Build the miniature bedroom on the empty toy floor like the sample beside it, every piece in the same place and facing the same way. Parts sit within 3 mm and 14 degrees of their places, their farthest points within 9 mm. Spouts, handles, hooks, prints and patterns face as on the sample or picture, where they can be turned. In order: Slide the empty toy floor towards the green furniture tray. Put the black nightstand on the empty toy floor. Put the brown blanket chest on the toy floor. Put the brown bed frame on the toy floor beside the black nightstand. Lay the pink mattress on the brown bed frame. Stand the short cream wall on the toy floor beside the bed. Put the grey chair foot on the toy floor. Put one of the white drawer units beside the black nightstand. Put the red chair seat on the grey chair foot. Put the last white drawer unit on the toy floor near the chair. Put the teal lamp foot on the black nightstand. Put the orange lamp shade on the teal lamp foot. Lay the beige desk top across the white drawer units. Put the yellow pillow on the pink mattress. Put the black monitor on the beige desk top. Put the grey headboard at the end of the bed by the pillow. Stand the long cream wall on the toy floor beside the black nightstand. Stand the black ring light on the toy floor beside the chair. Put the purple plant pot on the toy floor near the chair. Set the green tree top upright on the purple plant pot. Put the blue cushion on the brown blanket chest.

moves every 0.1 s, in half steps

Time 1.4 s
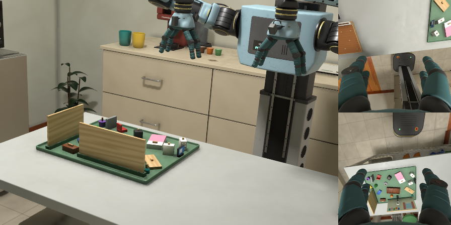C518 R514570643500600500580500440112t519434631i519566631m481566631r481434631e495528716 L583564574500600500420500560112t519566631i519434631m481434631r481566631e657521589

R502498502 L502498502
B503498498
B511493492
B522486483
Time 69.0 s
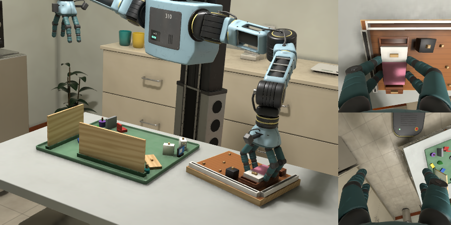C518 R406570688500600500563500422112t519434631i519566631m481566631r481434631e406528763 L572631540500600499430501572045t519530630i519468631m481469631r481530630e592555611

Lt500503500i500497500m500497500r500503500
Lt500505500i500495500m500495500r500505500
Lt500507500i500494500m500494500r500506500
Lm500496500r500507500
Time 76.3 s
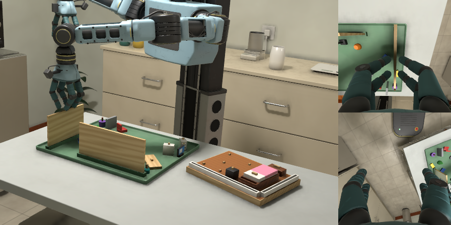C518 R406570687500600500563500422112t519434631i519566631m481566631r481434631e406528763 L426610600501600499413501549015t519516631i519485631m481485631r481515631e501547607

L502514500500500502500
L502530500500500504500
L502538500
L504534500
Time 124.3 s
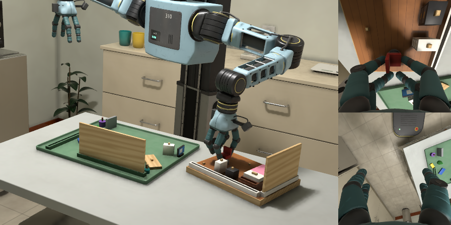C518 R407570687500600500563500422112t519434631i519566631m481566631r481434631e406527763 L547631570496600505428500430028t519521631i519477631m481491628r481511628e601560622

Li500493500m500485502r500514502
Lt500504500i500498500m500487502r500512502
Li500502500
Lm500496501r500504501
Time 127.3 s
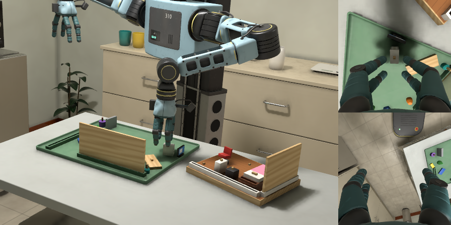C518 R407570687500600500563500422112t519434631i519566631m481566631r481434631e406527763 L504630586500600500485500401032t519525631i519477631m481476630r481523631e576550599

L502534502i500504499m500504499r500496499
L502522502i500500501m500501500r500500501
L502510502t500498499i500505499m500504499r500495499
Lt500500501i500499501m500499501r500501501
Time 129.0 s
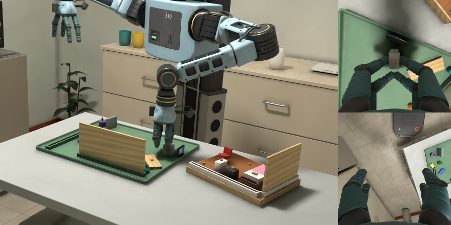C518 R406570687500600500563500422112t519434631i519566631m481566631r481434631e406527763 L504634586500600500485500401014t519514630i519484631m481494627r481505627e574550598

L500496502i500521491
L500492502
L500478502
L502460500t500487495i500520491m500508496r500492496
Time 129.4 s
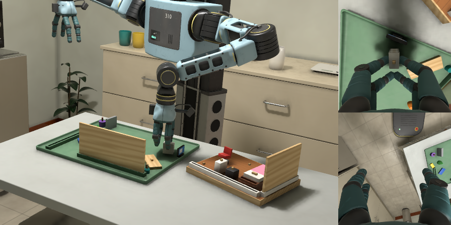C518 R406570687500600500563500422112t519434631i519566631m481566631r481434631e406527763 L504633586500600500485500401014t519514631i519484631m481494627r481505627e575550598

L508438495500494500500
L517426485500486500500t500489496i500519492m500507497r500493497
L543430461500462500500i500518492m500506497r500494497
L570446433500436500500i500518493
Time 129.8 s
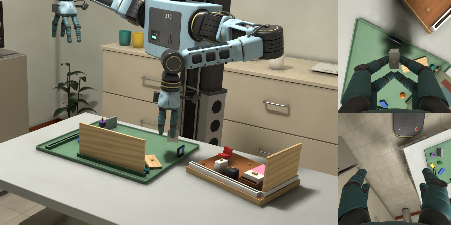C518 R406570687500600500563500422112t519434631i519566631m481566631r481434631e406527763 L508621582499600500497500400015t519514631i519484631m481493627r481505627e580550601

L592470411500410498500m500506498
L602492402500396498500i500517493m500505498r500495498
L600518404500398498500t500490496
L592536411500410498500
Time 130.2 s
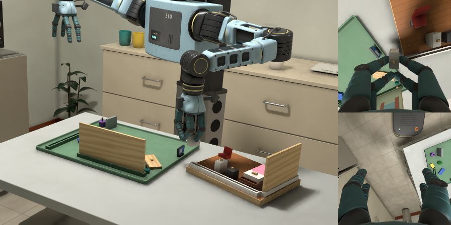C518 R407570687500600500563500422112t519434631i519566631m481566631r481434631e406527763 L524620566499600501552501414015t519514631i519484631m481493627r481506627e588553607

L567544437498436498500m500505498r500495498
L543542461498462498500
L519530484
L508518495498494500500i500516494m500504498r500496498
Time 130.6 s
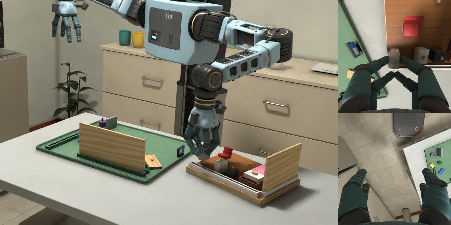C518 R407570687500600500563500422112t519434631i519566631m481566631r481434631e406527763 L531627559500600501570501428015t519514631i519484631m481493628r481506628e588553607

Lt500491497
hold
hold
Li500515494
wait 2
L500500502500500502500m500503499r500497499
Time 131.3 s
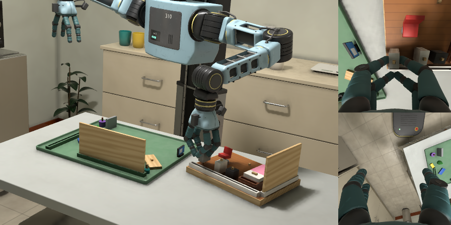C518 R407570687500600500563500422112t519434631i519566631m481566631r481434631e406527763 L532627559500600500570500429015t519514631i519484631m481493628r481506628e588553607

L502504502502500504500
L502506502
L502506502t500492497
L500506502i500514494
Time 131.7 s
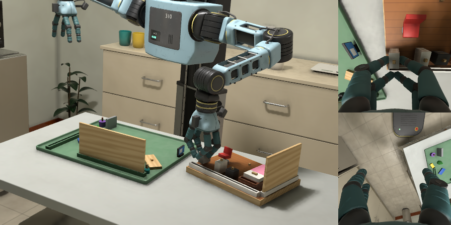C518 R407570687500600500563500422112t519434631i519566631m481566631r481434631e406527763 L532628559498600501570502429015t519515631i519484631m481493628r481506628e588553607

L500506502i500514495m500503499
L500508502r500497499
L500506502
L502504502
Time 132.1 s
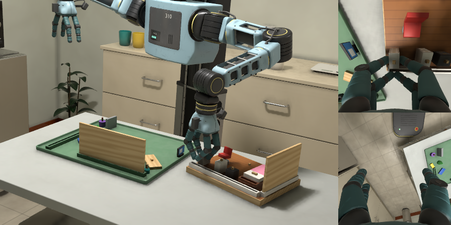C518 R407570687500600500563500422112t519434631i519566631m481566631r481434631e406527763 L531630559498600501570502429015t519515631i519484631m481493628r481506628e588553607

hold
hold
L500504502
L500506502
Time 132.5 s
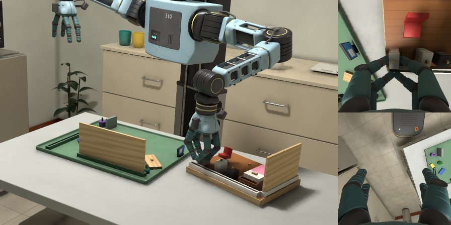C518 R407570687500600500563500422112t519434631i519566631m481566631r481434631e406527763 L532630559498600501570502429015t519514631i519484631m481493628r481506628e588553607

hold
hold
hold
L502508502
L502512502
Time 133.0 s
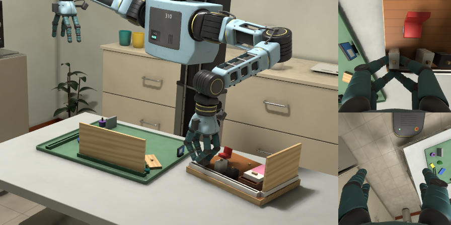C518 R407570687500600500563500422112t519434631i519566631m481566631r481434631e406527763 L532631559498600501570502429015t519514631i519484631m481493628r481506628e588553607

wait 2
Li500515494m500504498r500496498
Lt499491497i500516493
hold
Lt500493498i500512495r500497498
L500502502t500498499i500504499m500501499r500499499
L500500502t501501500i500499500m500499500r500501500
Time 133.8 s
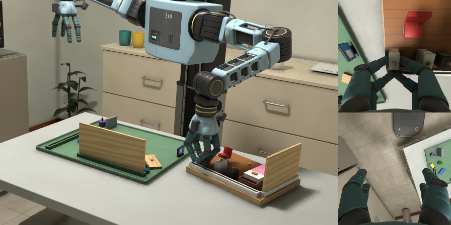C518 R407570687500600500563500422112t519434631i519566631m481566631r481434631e406527763 L532632559498600501570502429015t519515631i519484630m481493628r481506628e587553606

L500498502t500503500i500497500m500496500r500503500
L502494502t500505500i500495500m500495500r500505500
L502476502t500507500i500493500m500490502r500512502
L496458502t500505500i500496500m500490502r500512502
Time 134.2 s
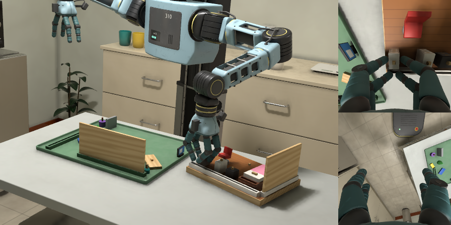C518 R407570687500600500563500422112t519434631i519566631m481566631r481434631e406527763 L532631559498600501570502429023t519519631i519480631m481489628r481510628e588553607

L472446498500496500500i500499500m500491502r500510502
L444448495500490498500m500494502r500506502
L401462488500482498500r500504501
Re500500500 L369480483498474498500m500498501e395468437
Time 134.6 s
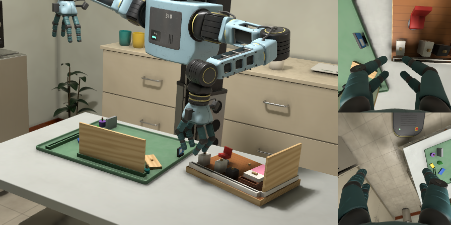C518 R407570687500600500563500422112t519434631i519566631m481566631r481434631e406527763 L524622558499600501573502432029t519523631i519477631m481479631r481521631e583552603

L353500482498470498500
L359512482498472498500m500499500
L393524489498478500500
L430530494498486500500
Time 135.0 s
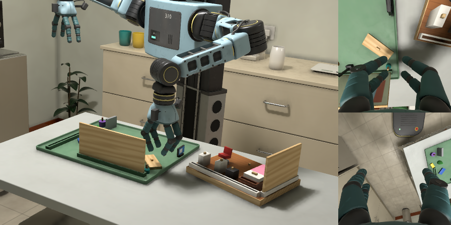C518 R406570687500600500563500422112t519434631i519566631m481566631r481434631e406527763 L500624554501600501583500445029t519523631i519478631m481478631r481522631e562547594

L466526499
L486516501
hold
hold
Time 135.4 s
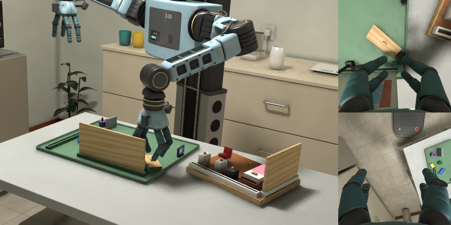C518 R407570687500600500563500422112t519434631i519566631m481566631r481434631e406527763 L496628554501600500585499447029t519523631i519478631m481478631r481522631e557548593

hold
L498504504500496502500t500496500i500504500m500505500r500496500
L498510504500490502500
L498516506500486502500t500496500
L498520504500486500500t500496500i500504500m500504500r500496500
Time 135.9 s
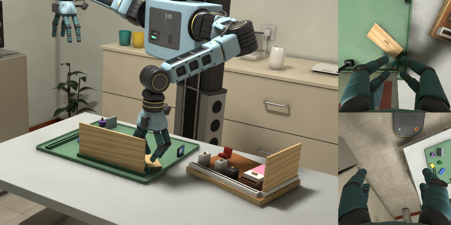C518 R407570687500600500563500422112t519434631i519566631m481566631r481434631e406527763 L495629554500600500587500451022t519519631i519481631m481482631r481519631e556548593

L500520504500488500500t500499500i500501500m500502500r500499500
L500520502t500495499i500508498m500509498r500492498
L502520502t500499500i500502500m500503500r500498500
L502518502498498500500t500493498i500509497m500510496r500490497
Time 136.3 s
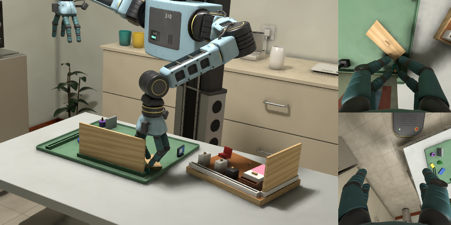C518 R406570687500600500563500422112t519434631i519566631m481566631r481434631e406527763 L495633554500600500590500456013t519515630i519486630m481487630r481514630e555549592

L502512502t500499500i500501500m500501500r500499500
Lt500501501i500498501m500496501r500502501
Li500496502r500505502
hold
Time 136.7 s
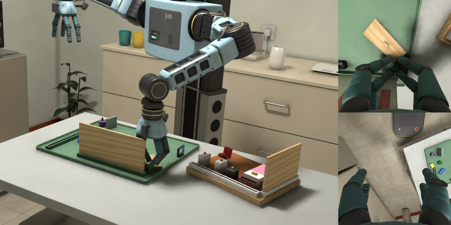C518 R407570687500600500563500422112t519434631i519566631m481566631r481434631e406527763 L495635554500600499590500456013t519515631i519486630m481487630r481514630e555550592

Lr500502501
Lt500495500i500504500m500504500r500496500
Li500504500
Lt500495500i500504500r500495500
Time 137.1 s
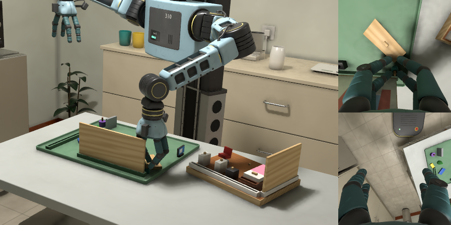C518 R406570687500600500563500422112t519434631i519566631m481566631r481434631e406527763 L495635554500600499590500456008t519512631i519487631m481487631r481513631e555550592

Lt500495500i500504500m500504500r500495500
Lt500495500i500504500m500504500r500496500
Lt500495500i500504500m500504500r500495500
Li500504500m500499500r500500499
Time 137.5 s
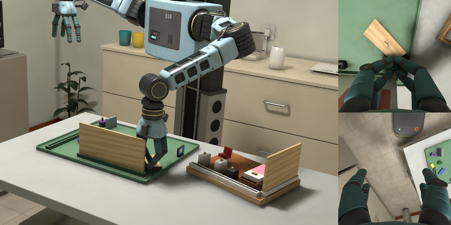C518 R407570687500600500563500422112t519434631i519566631m481566631r481434631e406527763 L495635554500600499590500456000t519506631i519492631m481490631r481510632e555550592

Li500504500r500500499
L500498502t500497498i500504498m500506498r500494498
Li500504498r500493498
L500492502
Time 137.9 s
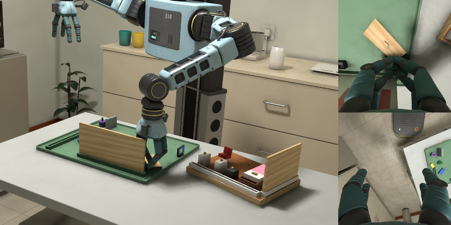C518 R406570687500600500563500422112t519434631i519566631m481566631r481434631e406527763 L495635554500600499590500456000t519505631i519492631m481490631r481509631e555550592

L504478502i500504498
L512458503500502502500
L540436497500506500500
L573424492500510500500
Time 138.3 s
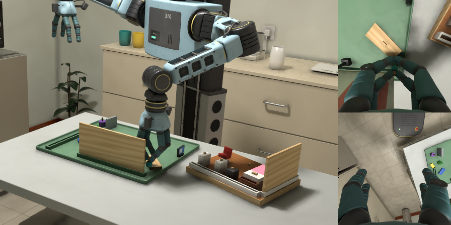C518 R406570687500600500563500422112t519434631i519566631m481566631r481434631e406527763 L498627554500600499589500455000t519505631i519493631m481490631r481509631e559548593

L607428487500516500500
L630442485500520500500
L644462484500524498500
L648476482500526498500i500503499
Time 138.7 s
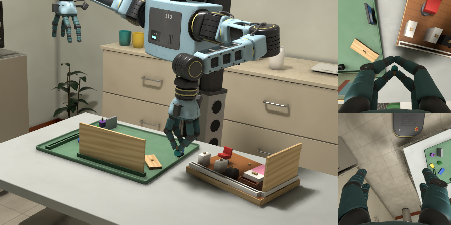C518 R407570687500600500563500422112t519434631i519566631m481566631r481434631e406527763 L520618551499600499583500444000t519505631i519493631m481490631r481509631e576549599

L650488482502526498500
L650494482500526498500
L648504482500524498500i500503498e558532549
L638510483500520498500
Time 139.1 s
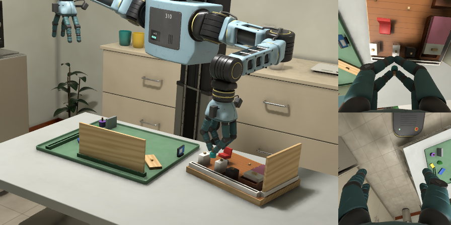C518 R407570687500600500563500422112t519434631i519566631m481566631r481434631e406527763 L545617547499600500574501433000t519505631i519492631m481490631r481509631e589554608

L603520488500514498500
L567524493500510498500
L534522499
L516512501
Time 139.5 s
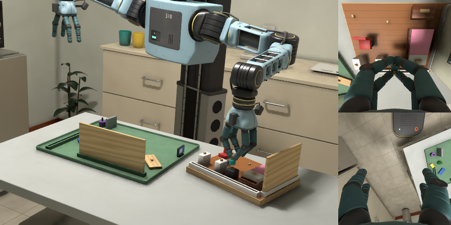C518 R407570687500600500563500422112t519434631i519566631m481566631r481434631e406527763 L556621546499600500570501428000t519505631i519492630m481490631r481509631e594557612

hold
L504500502
hold
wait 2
L500500502502500500500
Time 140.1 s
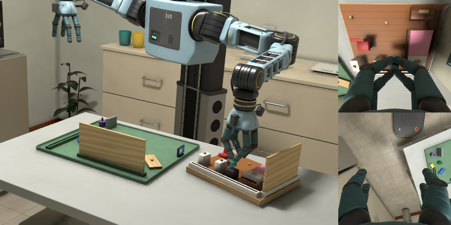C518 R407570687500600500563500422112t519434631i519566631m481566631r481434631e406527763 L556622546500600500570500428000t519505631i519492630m481490631r481509631e594557612

L500502502504500502500
L500504502
L500504502
L500506502
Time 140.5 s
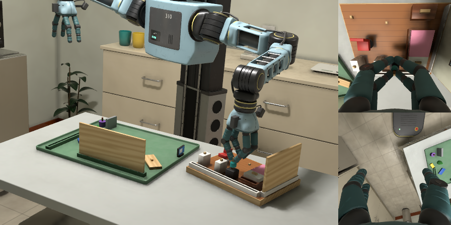C518 R407570687500600500563500422112t519434631i519566631m481566631r481434631e406527763 L556623546499600502570502429000t519505631i519492630m481490631r481509631e593556612

L500506502
L500506504t500498499
L500506504
hold
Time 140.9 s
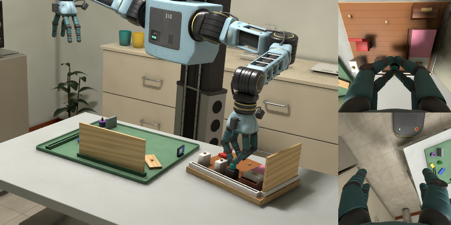C518 R407570687500600500563500422112t519434631i519566631m481566631r481434631e406527763 L556624546499600502570502428000t519505630i519492630m481490631r481509631e593556612

Li500503499
L502502502
hold
hold
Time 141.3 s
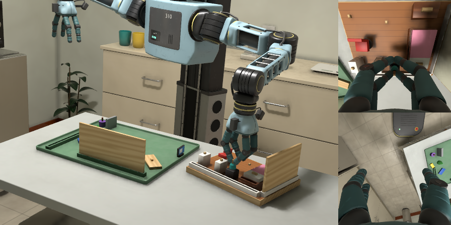C518 R407570687500600500563500422112t519434631i519566631m481566631r481434631e406527763 L556624546498600502570502428000t519505630i519492630m481490631r481509631e593556612

hold
L500506502
L500512502
hold
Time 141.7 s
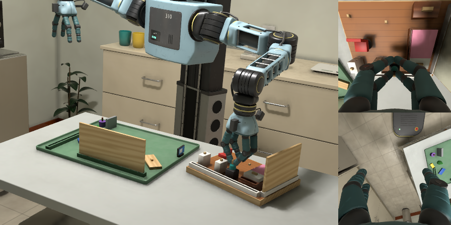C518 R407570687500600500563500422112t519434631i519566631m481566631r481434631e406527763 L556625546499600502570502428000t519505630i519492630m481490631r481509631e593556611

hold
L502504502
hold
hold
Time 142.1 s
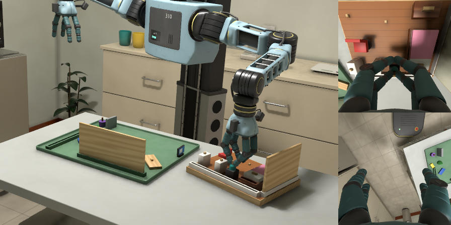C518 R407570687500600500563500422112t519434631i519566631m481566631r481434631e406527763 L556625546498600501570502428000t519505630i519492630m481490631r481508631e593556611

L500500502t500500499i500502499m500504498r500496498
L500498502t500505500i500497500m500500499r500501499
Lt500511501i500492501m500495500r500506500
Lt500511501i500490501m500493500r500508500
Li500493501m500493500r500508501
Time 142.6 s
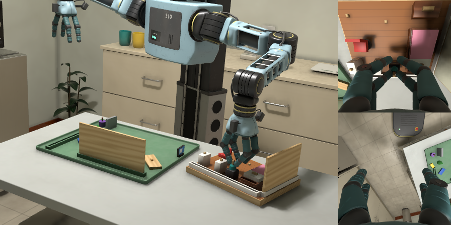C518 R407570687500600500563500422112t519434631i519566631m481566631r481434631e406527763 L556626546499600502570502428012t519514631i519486631m481487631r481513631e593556611

Lt500503500i500497500r500504500
Lm500498500
hold
hold
L500480502t500508500i500492500m500493500r500508500
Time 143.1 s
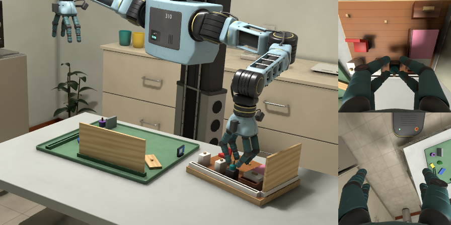C518 R407570687500600500563500422112t519434631i519566631m481566631r481434631e406527763 L556625546499600502570502428018t519517631i519483631m481483631r481517631e593556611

L498464504
L485456509
L467462515500498498500m500497500
L434476527500496498500
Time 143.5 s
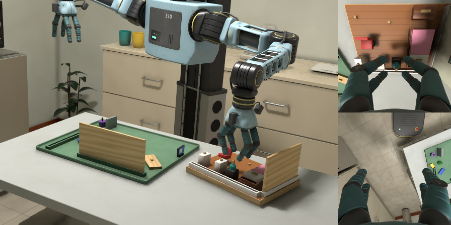C518 R407570687500600500563500422112t519434631i519566631m481566631r481434631e406527763 L554620547499600501570502429033t519525631i519476631m481476631r481524631e593556612

L401488538500492498500
L376496548500488500500
L363498553500486500500
L359500555502486500500
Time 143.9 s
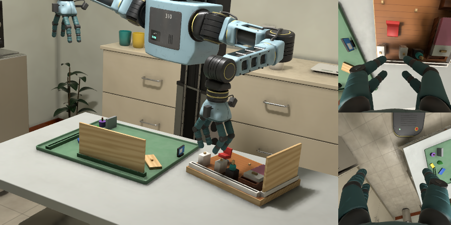C518 R407570687500600500563500422112t519434631i519566631m481566631r481434631e406527763 L535618553500600501574501433034t519525631i519475631m481476631r481525631e588553607

L357498556502484500500
L357498556502484500500
Re500500500 L357498556502482500500e408468450
L357498556502482500500
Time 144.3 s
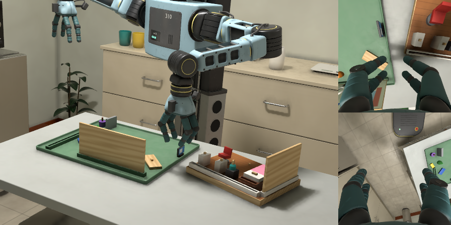C518 R407570687500600500563500422112t519434631i519566631m481566631r481434631e406527763 L511619562501600502580501440034t519525631i519475631m481476631r481525631e576549599

L357498554500482500500
L357498554500482500500
L357502554500484500500
L359508555502484500500
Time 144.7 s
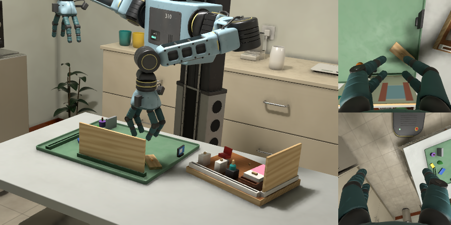C518 R406570687500600500563500422112t519434631i519566631m481566631r481434631e407527763 L487619571502600503586499449034t519525631i519475631m481476631r481525631e556544593

L359518553502486500500e364494495
L367536551502486500500e365506505
L384552545500490502500e377518512
L419556533500492502500
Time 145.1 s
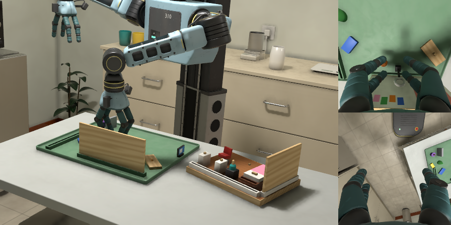C518 R406570687500600500563500422112t519434631i519566631m481566631r481434631e407527763 L464624579503600504590499456034t519525631i519475631m481476631r481525631e534545593

L452548520
L481534508
L494518502
hold
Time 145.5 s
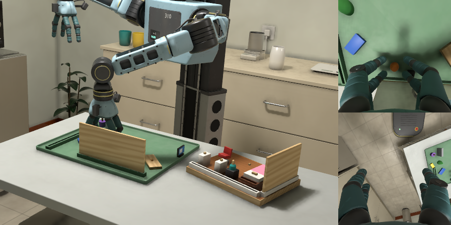C518 R406570687500600500563500422112t519434631i519566631m481566631r481434631e407527763 L458631582502600504591499458034t519525631i519475631m481476631r481525631e527548594

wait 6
L502500500
hold
hold
hold
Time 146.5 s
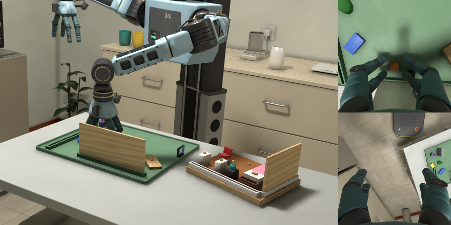C518 R406570687500600500563500422112t519434631i519566631m481566631r481434631e407527763 L458631582502600504591500457034t519525631i519475631m481476631r481525631e527548594

L504516502
L504532502
L504542502
L504536502
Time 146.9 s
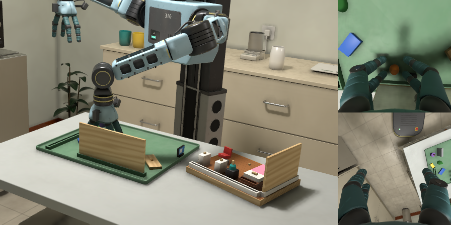C518 R406570687500600500563500422112t519434631i519566631m481566631r481434631e407527763 L458635582502600504591500457034t519525631i519475631m481476631r481525631e526550594

L502522502
hold
hold
hold
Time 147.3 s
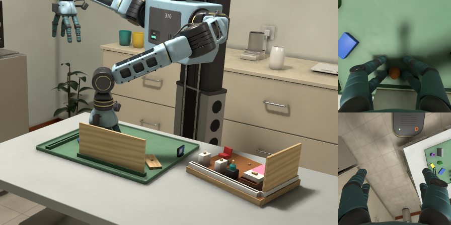C518 R406570687500600500563500422112t519434631i519566631m481566631r481434631e407527763 L458638582502600504591500457034t519525631i519475631m481476631r481525631e526551594

Lm500499500
Lt500495500i500505500m500504500r500496500
hold
Lt500495500i500505500
Lt500495500i500505500m500505500r500496500
